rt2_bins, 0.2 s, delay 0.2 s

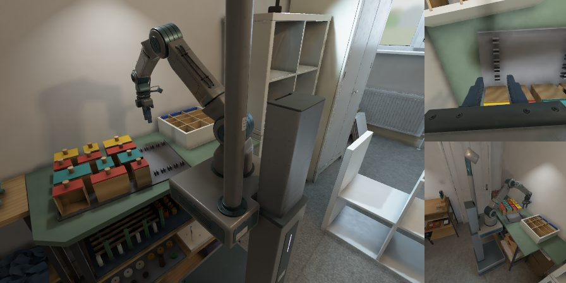R 636 42 188, 0 -1 -100, -99 12 0, 42. Base. Camera -382 501 617, 65 -59 -48, -68 -74 -2

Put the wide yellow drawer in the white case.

0 136 169 128 128 128 125 159 128 128 128
